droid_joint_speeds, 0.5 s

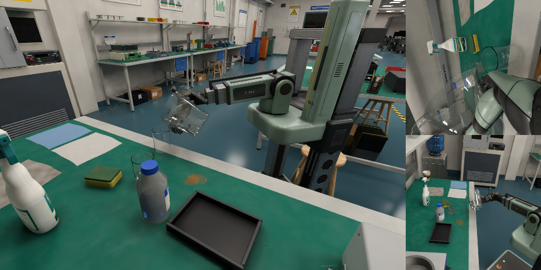R joints 9 82 34 21 85 -83 41, 545 158 960, -16 92 37, 65 38 -66, 96, tips 15 -14 122, 20 107 122, 3 103 126, -13 101 122. Torso joints 503. Camera 651 840 1242, -23 -85 -47, -97 26 1

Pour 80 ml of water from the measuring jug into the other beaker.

[0.00, -0.01, 0.001, 0.001, 0.04, -0.01, 0.09, 0.07, 0.000, 0.000, 0.000, 0.000, 0.000, 0.000, 0.000, 0.000, 0.000, 0.000, 0.000, 0.000, 0.000]
